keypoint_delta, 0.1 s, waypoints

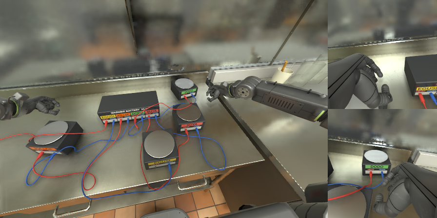R 230 401 485, -53 85 7, 11 -1 99, 10, tips 14 23 91, 15 56 92, 5 37 63, -8 34 55, -18 33 49. L -446 358 356, 46 84 29, 49 2 -87, 9, tips 14 -24 91, 14 -55 92, 5 -36 62, -8 -34 56, -18 -33 50. Base. Head -10 45. Camera 566, 0 71 71, 100 0 0

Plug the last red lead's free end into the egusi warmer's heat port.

R501501500499499495500499504t500501499i500500500m500500500r500500500l500500499 L501500500504499496499499504t500500500i500500500m500500500r500500498l501500499 B501520505 E502500
